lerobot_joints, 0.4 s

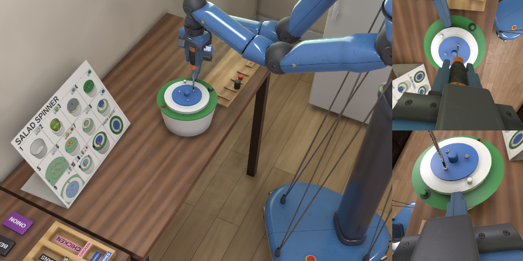R joints 27 20 68 55 -96 -97, 558 -257 132, 26 78 -57, 95 -32 1, 0. L joints -39 52 56 0 -107 -92, 565 -178 282, 1 -2 -100, -75 66 -2, 30. Torso joints 832. Base. Camera 651 1219 1458, -5 -67 -74, -100 6 0
{"right_j1.pos": 27.1, "right_j2.pos": 19.6, "right_j3.pos": 68.5, "right_j4.pos": 54.9, "right_j5.pos": -95.8, "right_j6.pos": -96.8, "right_grip.pos": 0, "left_j1.pos": -38.8, "left_j2.pos": 52.1, "left_j3.pos": 55.9, "left_j4.pos": 0.5, "left_j5.pos": -107.0, "left_j6.pos": -92.2, "left_grip.pos": 32, "t1.pos": 831.7, "forward.pos": 0.0, "left.pos": 0.0, "turn_left.pos": 0.0}

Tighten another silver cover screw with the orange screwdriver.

{"right_j1.pos": 26.9, "right_j2.pos": 19.7, "right_j3.pos": 67.6, "right_j4.pos": 54.3, "right_j5.pos": -95.3, "right_j6.pos": -97.0, "right_grip.pos": 0, "left_j1.pos": -38.9, "left_j2.pos": 52.7, "left_j3.pos": 54.6, "left_j4.pos": -0.1, "left_j5.pos": -106.5, "left_j6.pos": -39.4, "left_grip.pos": 0, "t1.pos": 831.4, "forward.pos": -0.1, "left.pos": 0.1, "turn_left.pos": 0.0}
